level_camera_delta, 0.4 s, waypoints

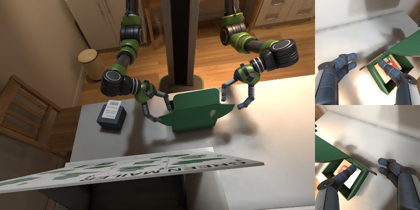R -52 590 347, 53 73 -42, -71 12 -69, 50, tips 0 -34 145, 12 33 146, -12 33 146. L 234 590 380, -42 73 -53, -85 -12 51, 50, tips 0 34 145, 12 -33 146, -12 -33 146. Base. Camera 806, -10 83 55, 99 12 0

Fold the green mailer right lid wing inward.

R527516503510526503501t500500500i500501500m500501500 L472515497510474500501t500501500i500500500m500500500 B500500500
